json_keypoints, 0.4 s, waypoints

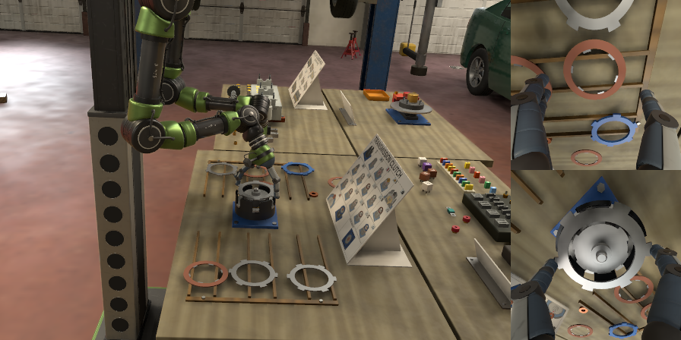R 365 -116 923, 0 0 -100, -83 56 0, 126, tips 0 -66 146, 12 80 142, -12 104 128. L 367 233 892, 0 0 -100, 15 99 0, 126, tips 0 75 145, 12 -74 147, -12 -74 146. Base. Camera 293 -1649 1650, 3 92 -40, 100 -1 5
{"right": {"points": [365.0, -115.4, 1043.3, 425.2, -156.9, 923.3, 304.7, -74.4, 923.2], "thumb": [0.0, -65.6, 146.3], "index": [11.5, 80.5, 142.0], "middle": [-11.5, 103.5, 128.2]}, "left": {"points": [367.8, 233.0, 1011.8, 378.6, 305.4, 892.0, 356.0, 161.1, 891.7], "thumb": [0.0, 75.5, 145.1], "index": [11.5, -73.9, 146.6], "middle": [-11.5, -74.4, 146.3]}, "base": [0.0, 0.0, 0.000]}

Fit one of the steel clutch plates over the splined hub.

{"right": {"points": [363.2, -111.4, 1038.7, 423.8, -156.9, 920.6, 304.4, -73.7, 917.0], "thumb": [0.0, -55.0, 148.7], "index": [11.5, 65.8, 147.4], "middle": [-11.5, 103.8, 128.0]}, "left": {"points": [367.9, 233.1, 1011.8, 378.8, 305.5, 891.9, 356.1, 161.2, 891.6], "thumb": [0.0, 75.4, 145.1], "index": [11.5, -73.8, 146.7], "middle": [-11.5, -74.4, 146.4]}, "base": [0.0, -0.1, 0.000]}
